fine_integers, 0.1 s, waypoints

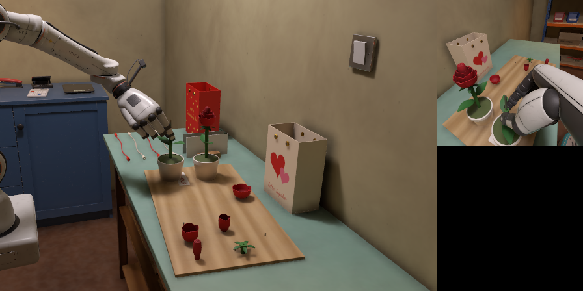R 614 120 169, 59 4 -81, 6 -100 -1, 0, tips 22 51 176, 23 78 178, 9 64 89, -15 61 79, -31 60 72. Camera 193 -1156 611, 40 85 -33, 91 -42 4
61426,11979,16885,-29621,-922,-9632,0,2153,5118,17629,2300,7819,17822,945,6355,8887,-1475,6086,7919,-3116,5954,7176

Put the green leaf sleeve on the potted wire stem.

61514,12420,16743,-29606,-957,-9621,0,2257,6271,17276,2457,6693,17395,939,6361,8884,-1433,6066,7939,-3042,5947,7179
